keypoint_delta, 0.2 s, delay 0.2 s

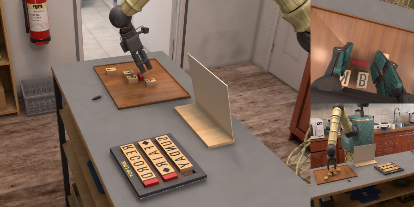R -21 680 1480, 40 91 13, 30 0 -95, 52. Base. Camera 752, 2 51 86, 100 -4 0

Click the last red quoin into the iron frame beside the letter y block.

R500503500
